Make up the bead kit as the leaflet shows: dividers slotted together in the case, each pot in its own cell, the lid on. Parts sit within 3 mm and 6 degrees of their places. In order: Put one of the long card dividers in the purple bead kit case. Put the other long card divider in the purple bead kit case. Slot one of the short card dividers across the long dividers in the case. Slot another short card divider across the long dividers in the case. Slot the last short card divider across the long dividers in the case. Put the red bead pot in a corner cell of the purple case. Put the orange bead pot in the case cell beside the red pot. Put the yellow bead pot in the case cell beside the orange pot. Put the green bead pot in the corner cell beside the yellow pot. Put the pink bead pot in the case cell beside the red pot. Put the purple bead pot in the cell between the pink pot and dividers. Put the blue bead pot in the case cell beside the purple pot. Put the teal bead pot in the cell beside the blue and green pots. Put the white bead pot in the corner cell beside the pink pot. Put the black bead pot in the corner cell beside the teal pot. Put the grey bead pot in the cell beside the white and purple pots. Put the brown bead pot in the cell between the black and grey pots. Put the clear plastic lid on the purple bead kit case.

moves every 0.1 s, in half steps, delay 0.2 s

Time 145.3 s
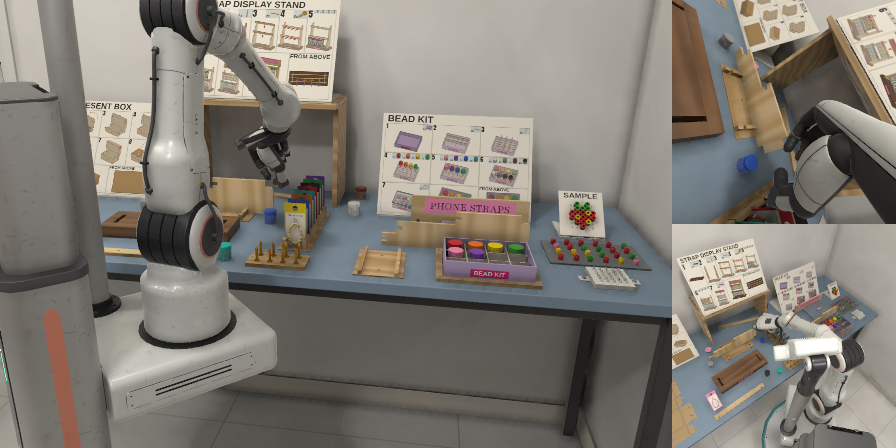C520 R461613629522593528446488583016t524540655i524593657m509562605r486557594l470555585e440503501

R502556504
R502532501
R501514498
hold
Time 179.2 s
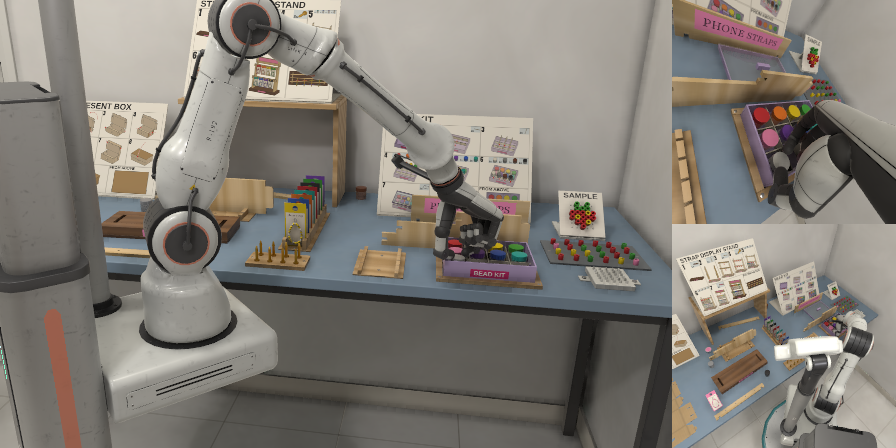C520 R569628548495600496586507551013t524541655i525588657m509562596r486559586l469557578e464507498

hold
Rt500502499i500499499
Rt501500500i500499500
Rt500499500i500501500
Rt500498500i500502500
Rt499497500i499504500
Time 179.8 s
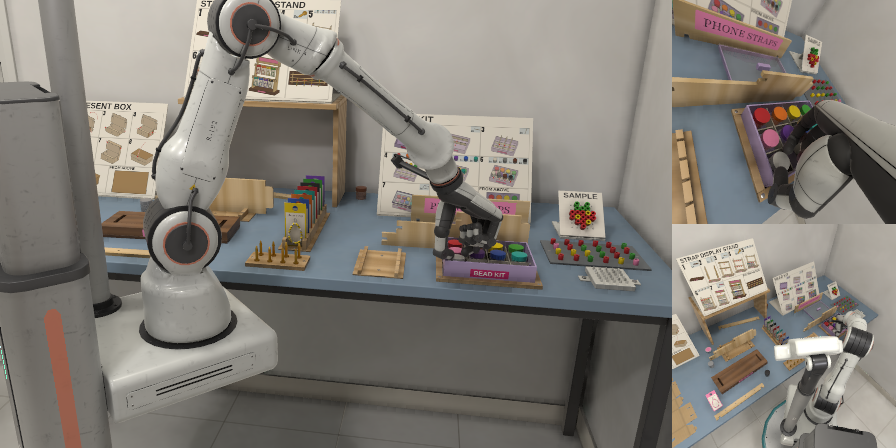C520 R569628548495600496586507551013t524541655i525589657m509562596r486559586l469557578e464507498

Rt500499500m500500504r500500503l500500502
Ri500502500m500500507r500498504
Rt500501500m500500507r500498505l500500502
R498488499r500500503l500500502
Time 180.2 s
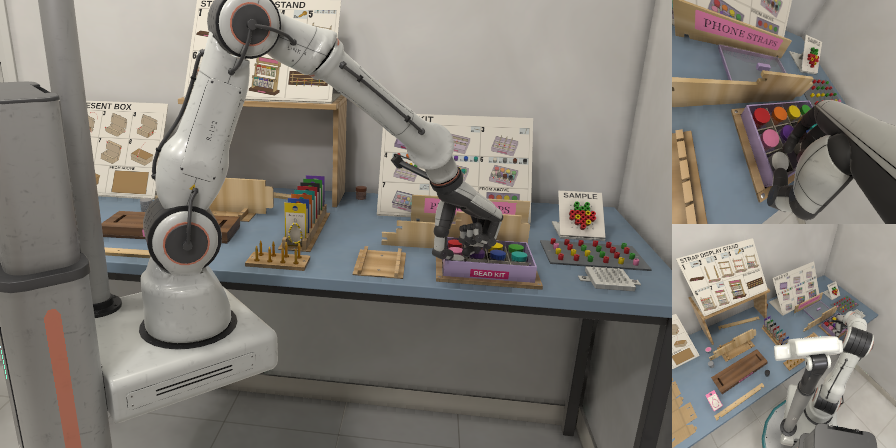C520 R569628548495600496586507551017t524539655i524592657m509562599r486558588l469557579e464507498

R498466499m500500502r500500503l500500502
R487448502500502500500l500500502
R468444507500506500500
R442450515501508498500m499500501l501499501
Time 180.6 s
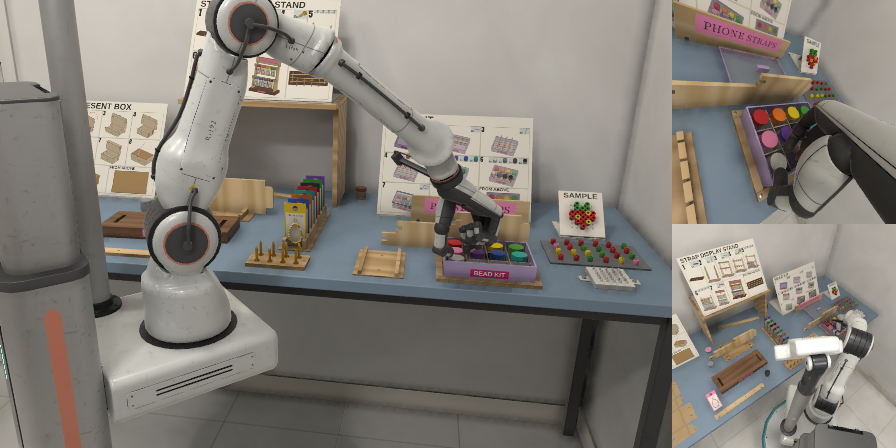C520 R568624548495600496586506551016t524540655i524593657m509562604r486557593l469557582e460506497

R418462521501508498500l501499501
R404474524501508498500m500500501l501499501
R400482527500508500500l501499501
R398488527502508501500
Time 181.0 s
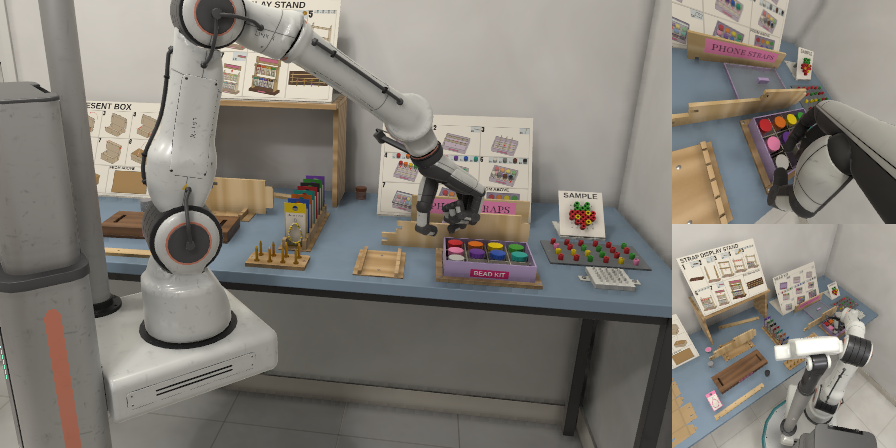C520 R554614552496600497589504546016t524540655i525593657m508562605r486557593l470556583e444502492

R398490527502508501500
R395492528502508501500
R395494528500508500500
R395496528499508502500
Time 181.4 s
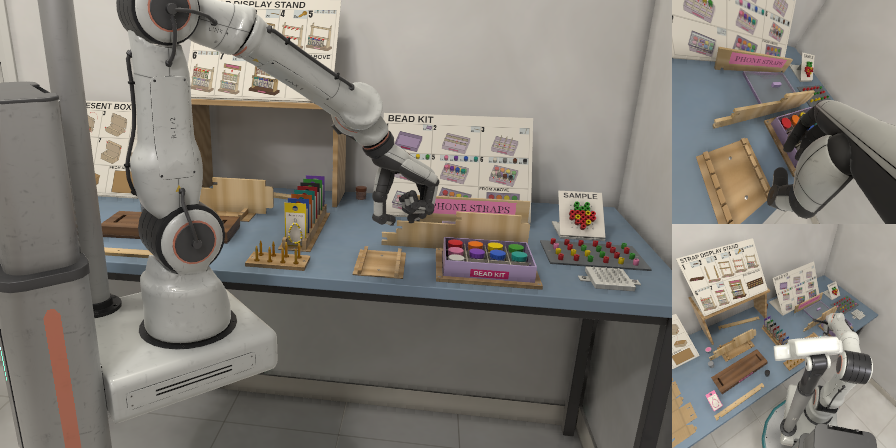C520 R533611558498600499592502540016t524540655i524593657m509562606r486557593l470555584e429502483

R397496529501508503500
R395496528501508503500
R396496526501508503500
R396496526501508503500
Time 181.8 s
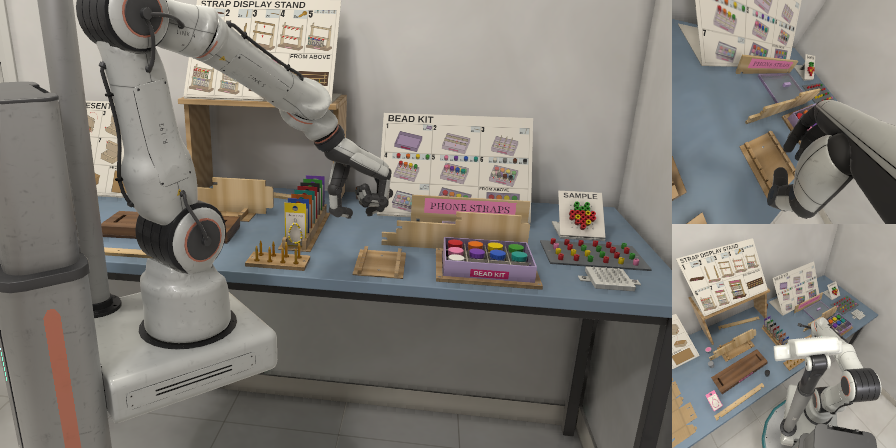C520 R510610564500600499594500533016t524540655i524593657m509562606r486557593l470555584e424504471

R397498525501508503500
R393500523501508503500
R393502520498508503500
R392506517498508503500
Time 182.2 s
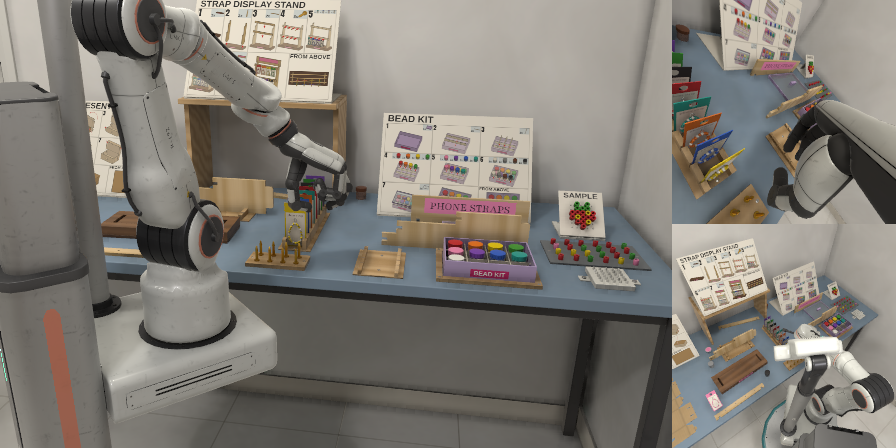C520 R487609570502600501596498527016t524540655i524593657m509562606r486557593l470555584e430505463

R391508514500508504500
R391510512500508504500
R394510509498508503500
R393512508498506503500
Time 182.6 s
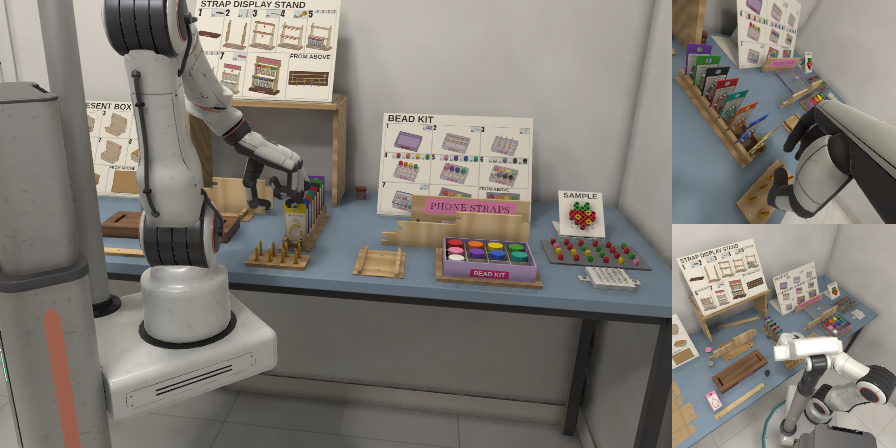C520 R464609574504600501598496520016t524540655i524593657m509562606r486557593l470555584e438504468

R393512508498506503500
R395516508498508503500
R394524509498508503500
R410536507498508503500
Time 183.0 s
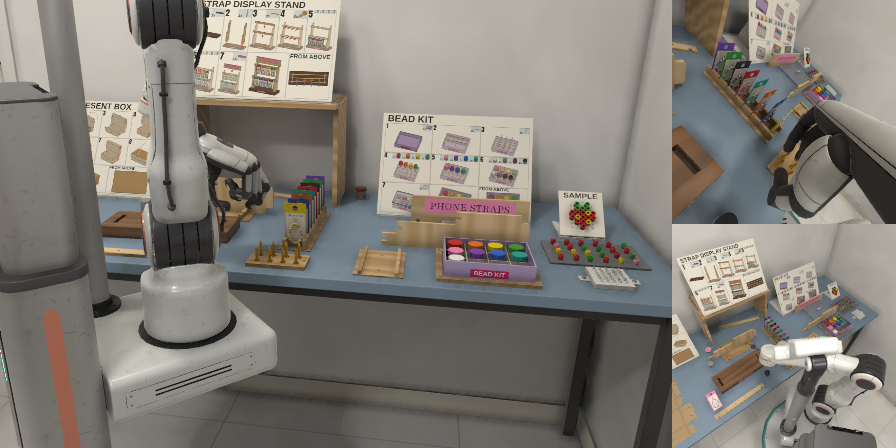C520 R441612576505600501599495514016t524540655i524593657m509562606r486557593l470555584e439502481

R435546503498506503500
R460550502498504503500
R484548500
R497534501
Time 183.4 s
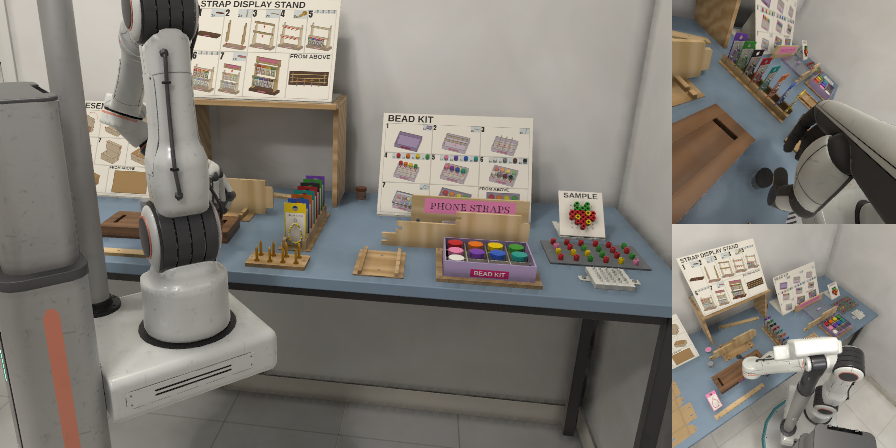C520 R424620577506600501600494508016t524540655i524593657m509562606r486557593l470555584e432502495

R501516498
hold
hold
hold
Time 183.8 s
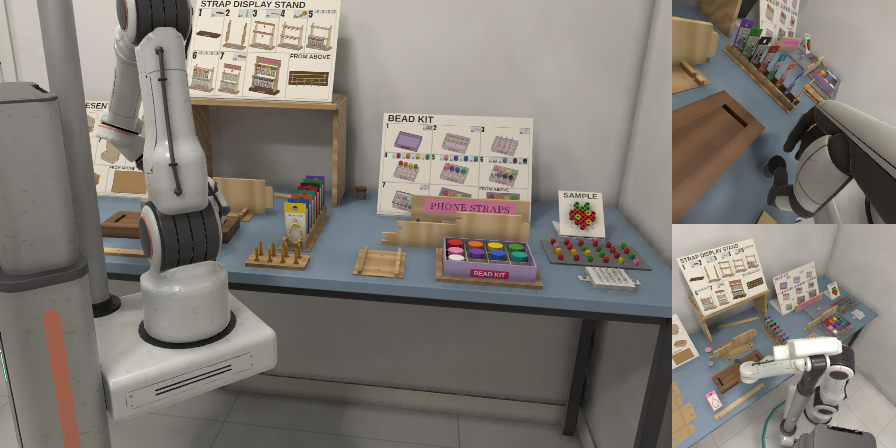C520 R423626577505600500600495507016t524540655i524593657m509562606r486557593l470555584e430502498

hold
hold
R503500499
hold
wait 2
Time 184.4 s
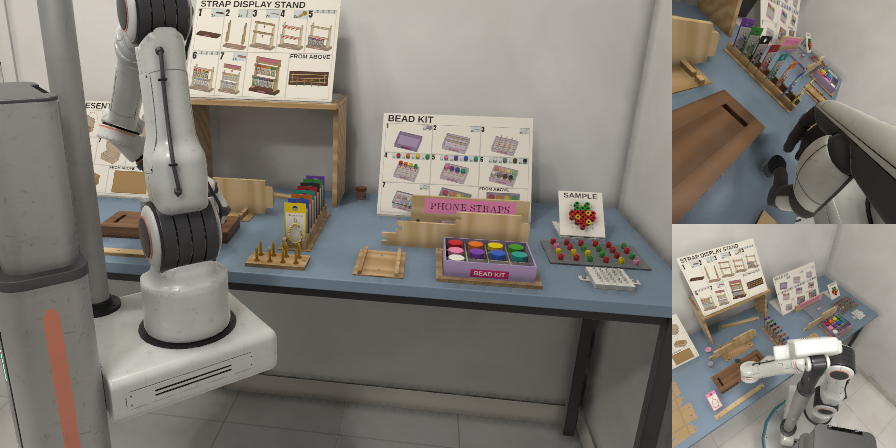C520 R423626578505600500600495507016t524540655i524593657m509562606r486557593l470555584e430502498

R504504498t500497499i499503499
R504508498
R502514497t500498500
R501514498
R501512498
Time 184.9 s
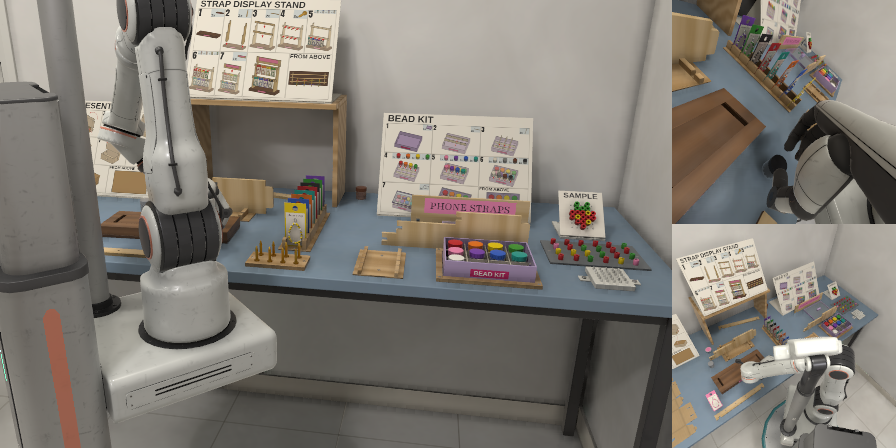C520 R423628577505600500600495507020t524537654i524596656m509562606r486557593l470555584e430503499

R501508498
R501506498
hold
hold
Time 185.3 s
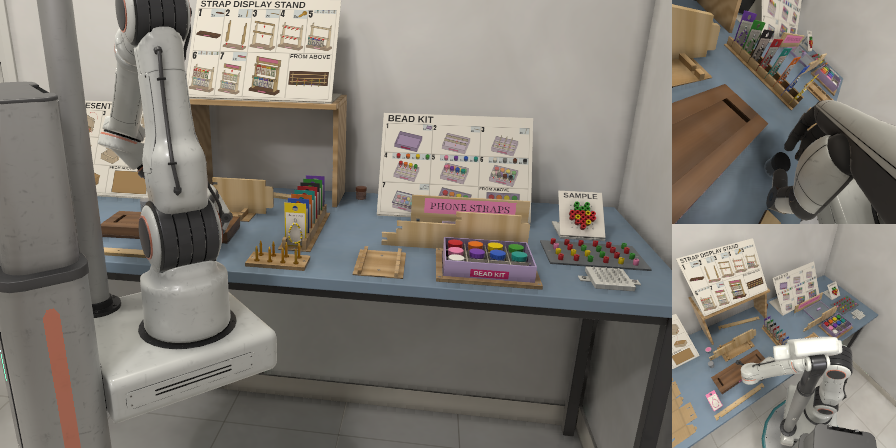C520 R423630577505600500600495507021t524537655i524596656m509562606r486557593l470555584e429503500

hold
Rt500507500i500495500
hold
hold
Rt500497500i500500501
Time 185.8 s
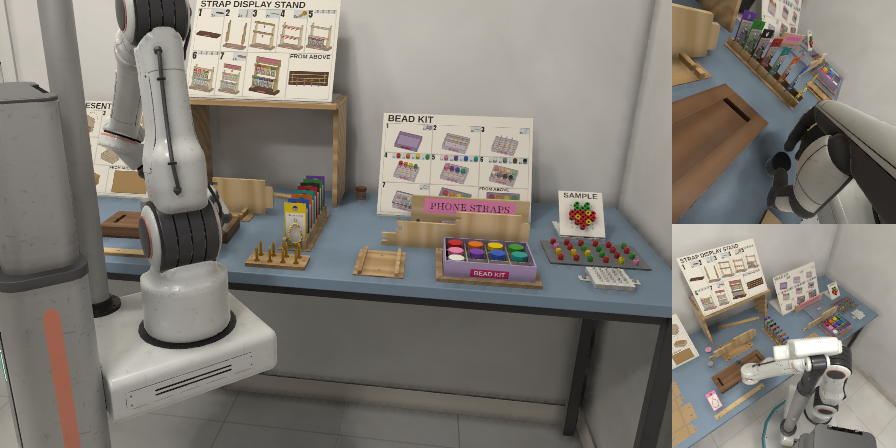C520 R423630577505600500600495507014t524542655i524593656m509562606r486557593l470555584e429503500

Rt500498499i500498499m500500498r499501499l500500499
Rt501501498i501496498m500499495r500500496l500500496
R501492498t501503499i501495499r500500496l501500496
R501478498m500500495r500500496l501501496
